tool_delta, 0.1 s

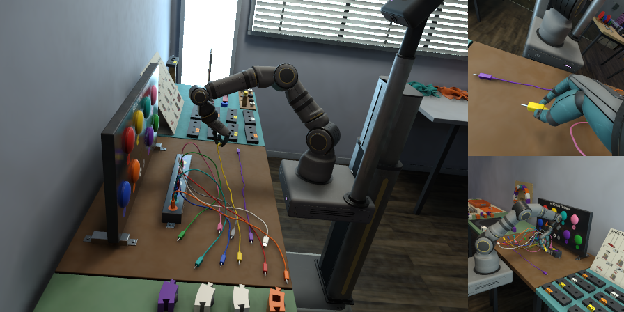R 20 631 1246, -5 95 31, 90 17 -40, 2, tips 13 29 104, 14 50 105, 5 37 56. Base. Camera 734, 6 48 88, 99 -12 0

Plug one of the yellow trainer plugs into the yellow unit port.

R478477490498478516498t500504499i501495499m500500500 B500500500
